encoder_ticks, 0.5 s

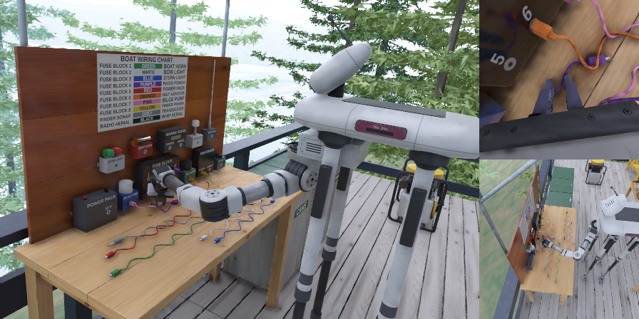R joints -65 78 92 92 88 57 25, 841 73 24, 38 -42 -82, -75 -66 0, 19. Torso joints 621. Base. Camera -141 1242 732, 44 -85 -30, -87 -49 11
1310,2931,3091,3094,3055,2694,2337,19,621,0,0,2048

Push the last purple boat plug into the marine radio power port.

1312,2921,3096,3091,3062,2683,2341,0,621,0,0,2048
